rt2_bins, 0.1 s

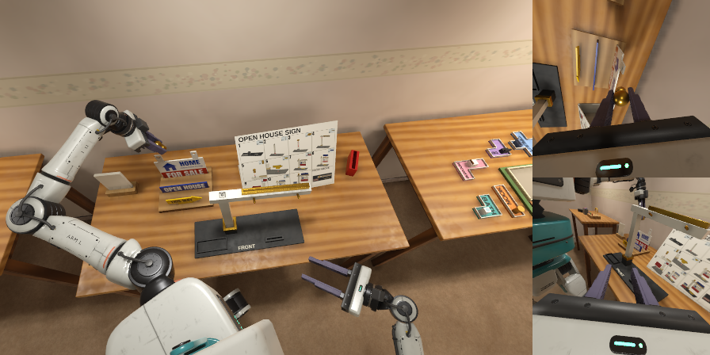R 392 24 212, -41 86 -31, 90 43 1, 46. L 230 686 256, 34 8 -94, 12 98 13, 32. Base. Camera 189 7 1008, 32 38 -87, 79 -61 2

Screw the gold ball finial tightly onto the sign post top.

0 128 128 128 128 128 128 162 120 117 145 129 125 119 255 128 128 128
